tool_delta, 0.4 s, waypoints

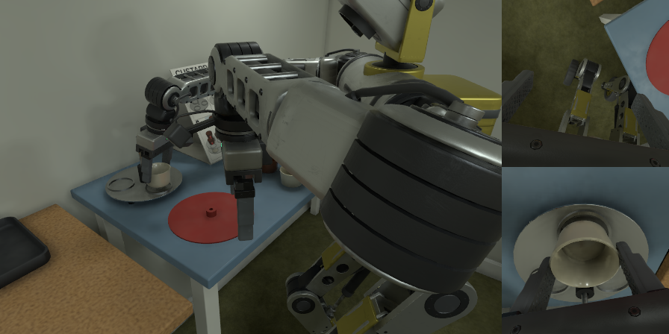R -240 399 745, -22 97 9, -39 -1 -92, 67. L -17 292 425, 0 100 0, -14 0 99, 110. Base. Camera 463, 0 46 89, 100 0 0

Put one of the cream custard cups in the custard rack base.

R503500508500500500496
